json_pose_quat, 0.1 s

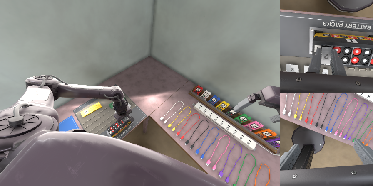R 418 -325 1256, 0 0 -100, 0 -100 0, 110. L 345 223 895, 0 0 -100, -88 47 0, 18. Base. Head 20 54. Camera 123 25 1609, 54 20 -81, 34 -94 0
{"right": {"position": [0.418, -0.325, 1.256], "rotation": [0.000, -1.000, 0.000, 0.001], "gripper": 0.110}, "left": {"position": [0.345, 0.223, 0.895], "rotation": [0.003, 0.515, -0.857, 0.001], "gripper": 0.018}, "base": [0.000, 0.000, 0.000], "head": [0.351, 0.950]}

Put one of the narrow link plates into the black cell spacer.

{"left": {"position": [0.345, 0.224, 0.892], "gripper": 0.012}}
